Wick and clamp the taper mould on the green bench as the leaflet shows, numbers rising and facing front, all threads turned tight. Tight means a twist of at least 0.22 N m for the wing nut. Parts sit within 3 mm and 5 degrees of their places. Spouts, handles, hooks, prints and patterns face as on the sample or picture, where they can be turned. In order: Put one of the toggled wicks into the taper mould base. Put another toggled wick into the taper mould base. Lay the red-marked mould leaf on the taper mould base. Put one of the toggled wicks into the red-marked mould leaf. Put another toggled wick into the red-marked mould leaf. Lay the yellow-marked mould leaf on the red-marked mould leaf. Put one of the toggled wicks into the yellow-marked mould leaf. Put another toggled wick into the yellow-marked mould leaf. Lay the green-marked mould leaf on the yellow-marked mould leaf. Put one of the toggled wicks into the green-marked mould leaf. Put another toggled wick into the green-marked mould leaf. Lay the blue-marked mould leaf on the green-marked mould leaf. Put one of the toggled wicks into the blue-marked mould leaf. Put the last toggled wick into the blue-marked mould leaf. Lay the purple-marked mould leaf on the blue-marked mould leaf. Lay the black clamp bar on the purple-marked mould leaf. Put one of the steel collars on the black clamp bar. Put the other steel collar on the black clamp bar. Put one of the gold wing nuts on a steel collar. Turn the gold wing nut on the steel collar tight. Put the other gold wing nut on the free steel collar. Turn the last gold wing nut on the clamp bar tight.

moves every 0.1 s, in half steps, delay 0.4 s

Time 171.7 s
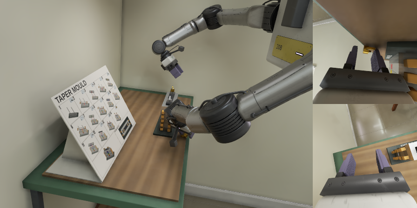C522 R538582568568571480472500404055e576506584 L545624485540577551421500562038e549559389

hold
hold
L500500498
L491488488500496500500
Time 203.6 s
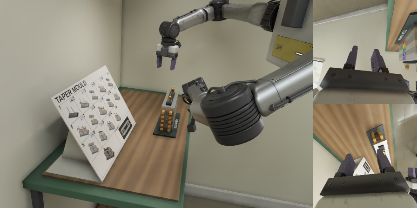C522 R517568546500600500592500460060e582496587 L556594462540576551421500562038e542543359

hold
hold
hold
hold
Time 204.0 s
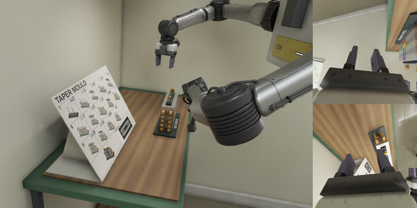C522 R516567548500600500592500460060e583496588 L556594462540576551421500562038e542543359

hold
hold
hold
hold
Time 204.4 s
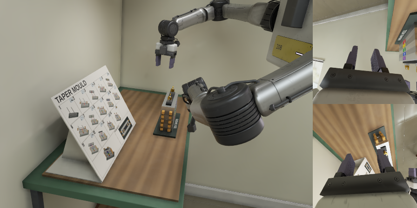C522 R516567548500600501592500460060e583496588 L556594462540576551422500562038e542543359

hold
hold
hold
hold
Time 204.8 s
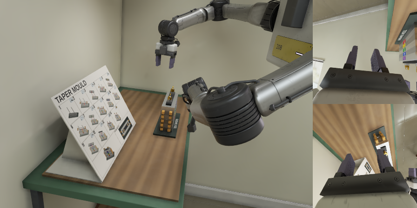C522 R516567548500600501592500460060e583496588 L556594462540576551422500562038e542543359

done
